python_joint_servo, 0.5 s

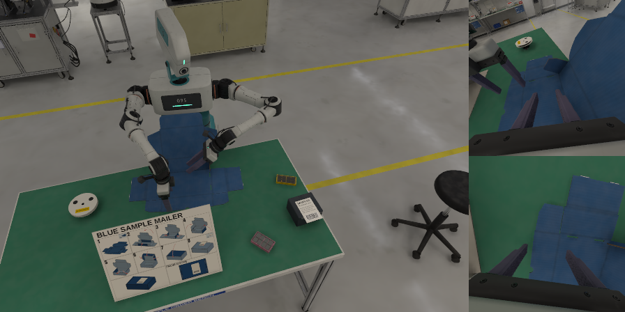R joints 104 0 -124 35 -51 87 119, 602 -90 44, -8 0 -100, -100 0 8, 100. L joints 96 48 -98 108 -57 42 -50, 454 12 90, 6 -77 -63, -99 2 -11, 46. Torso joints 256. Base. Camera 1448 128 1182, -69 8 -72, 12 99 -1
right.servo_j([1.818, -0.009, -2.172, 0.616, -0.894, 1.519, 2.077])
right.gripper.move(0.100)
left.servo_j([1.669, 0.841, -1.715, 1.887, -0.987, 0.727, -0.872])
left.gripper.move(0.046)
torso.move(0.256)
base.move(0.000, 0.000, 0.000)

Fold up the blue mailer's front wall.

right.servo_j([1.820, -0.007, -2.172, 0.620, -0.894, 1.515, 2.078])
left.servo_j([1.670, 0.556, -1.836, 1.774, -1.055, 0.614, -0.659])
